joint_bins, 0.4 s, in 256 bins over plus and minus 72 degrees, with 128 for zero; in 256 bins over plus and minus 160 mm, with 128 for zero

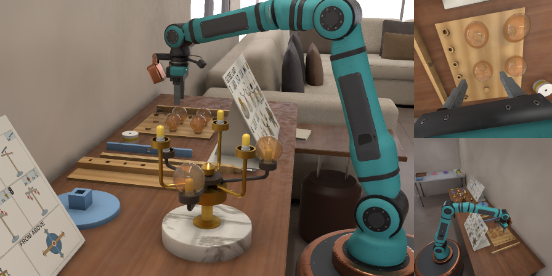R joints 3 14 90 0 75 -23, 798 -44 104, 0 0 -100, -33 94 0, 73. Base. Camera -48 1437 537, 42 -85 -32, -89 -45 2

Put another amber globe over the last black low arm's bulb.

128 129 132 128 123 128 169 128 128 128
